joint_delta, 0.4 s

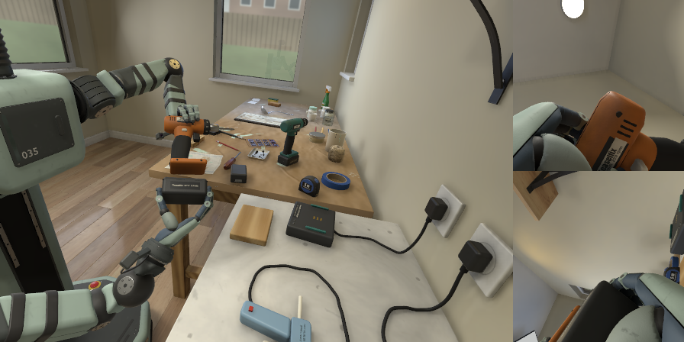R joints 57 33 76 86 -63 -32 25, 473 -10 130, -32 58 75, 86 51 -2, 81, tips 12 -6 103, 18 94 99, 3 95 102, -10 97 98. L joints 135 63 1 135 -69 -13 -107, 418 139 217, 57 -79 -25, -8 25 -97, 33, tips 14 -21 104, 17 -67 107, 3 -65 106, -10 -67 102. Torso joints 657. Camera 691 -425 416, -14 89 -44, 97 20 10

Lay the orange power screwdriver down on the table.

R551556461579554566461493t501531501i500485504m500488502r500497501 L581508436480528495546485t503467485i500510500m501514495r500499500
